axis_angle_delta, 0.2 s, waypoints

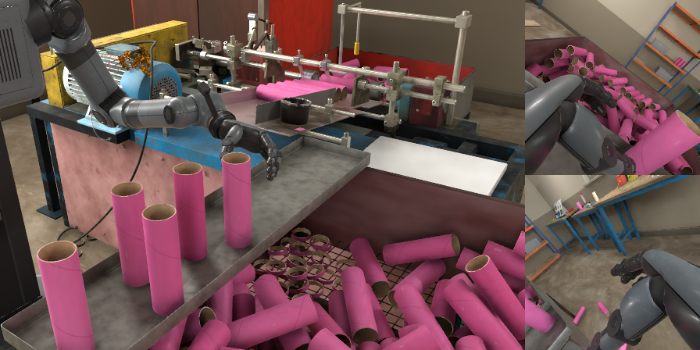R 369 -331 372, 76 47 -45, 49 -87 -8, 96, tips 17 -13 122, 29 106 123, 6 107 125, -18 107 121. L 600 278 357, 58 -75 -32, -78 -62 3, 74, tips 17 -1 123, 28 -92 125, 6 -92 125, -17 -92 121. Base. Camera 1272 -493 847, -57 69 -45, 77 63 -1

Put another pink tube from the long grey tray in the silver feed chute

right position: 0.0 0.0 0.0
left position: 0.5 -2.4 -0.4; rotation: -0.51 -0.72 -0.46 4.2; gripper: 7.4; thumb: 0.0 0.0 0.0; index: 0.0 0.0 0.0; middle: 0.0 0.0 0.0; ring: 0.0 0.0 0.0
base: 0.0 0.0 0.0
